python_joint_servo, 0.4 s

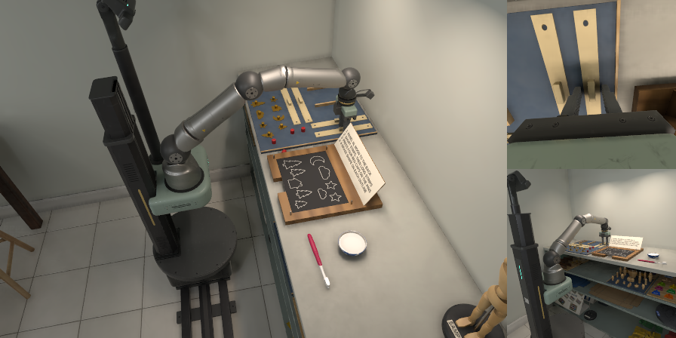R joints 0 48 0 53 0 79 0, 708 1 27, 0 0 -100, 0 -100 0, 36. Torso joints 280. Base. Camera 232 -1123 1010, 6 70 -71, 98 -16 -8
arm.servo_j([0.001, 0.840, 0.003, 0.934, 0.001, 1.370, 0.001])
arm.gripper.move(0.036)
torso.move(0.280)
base.move(0.000, 0.000, 0.000)

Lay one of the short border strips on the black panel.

arm.servo_j([0.001, 0.842, 0.003, 0.937, 0.001, 1.364, 0.000])
arm.gripper.move(0.000)
